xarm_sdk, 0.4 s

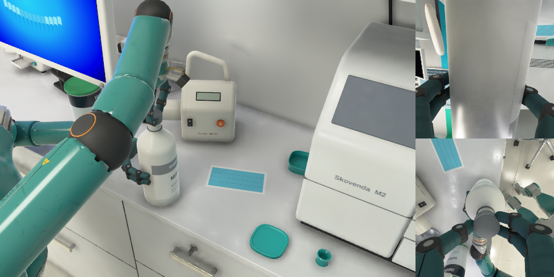R 435 194 277, -8 4 -100, -61 -79 1, 27, tips 0 -21 144, 12 23 146, -12 23 146. L 428 195 107, 67 -74 -5, 74 67 -1, 86, tips 0 53 146, 12 -49 147, -12 -50 147. Camera 381 -546 801, 18 75 -63, 97 -24 0
right.set_servo_cartesian([435.0, 193.6, 277.0, 179.3, 5.0, -37.7])
right.set_gripper_position(183)
right.move_thumb(0.0, -21.5, 144.0)
right.move_index(11.5, 22.6, 146.0)
right.move_middle(-11.5, 22.9, 145.9)
left.set_servo_cartesian([427.6, 194.6, 107.3, -170.3, 87.2, 142.0])
left.set_gripper_position(578)
left.move_thumb(0.0, 53.2, 145.7)
left.move_index(11.5, -49.5, 146.8)
left.move_middle(-11.5, -49.8, 146.6)

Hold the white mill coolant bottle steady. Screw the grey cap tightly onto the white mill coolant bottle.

right.set_servo_cartesian([433.7, 195.2, 268.7, 179.1, 1.6, -37.8])
right.set_gripper_position(78)
right.move_thumb(0.0, 5.5, 131.2)
right.move_index(11.5, -1.4, 136.1)
right.move_middle(-11.5, -1.1, 136.9)
left.set_servo_cartesian([427.6, 195.0, 106.6, -169.8, 87.2, 142.5])
left.set_gripper_position(478)
left.move_thumb(0.0, 19.5, 141.9)
left.move_index(11.5, -19.8, 142.9)
left.move_middle(-11.5, -19.1, 142.7)
